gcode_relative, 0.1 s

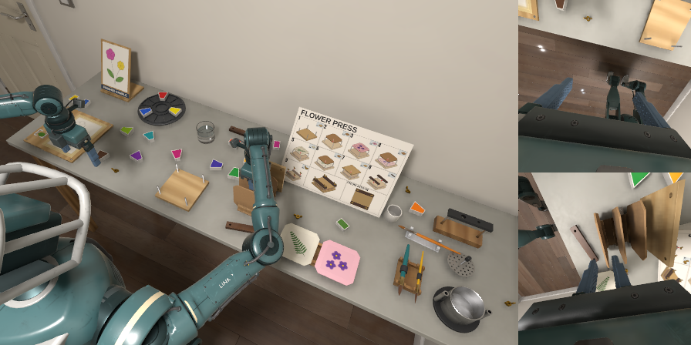R 589 -201 192, 0 0 -100, 100 0 0, 26. L 372 284 289, 0 0 -100, 0 -100 0, 110. Base. Camera 9 -457 1046, 57 24 -78, 44 -90 4

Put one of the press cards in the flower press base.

T1 G91 G1 X0.1 Y2.2 Z-4.0
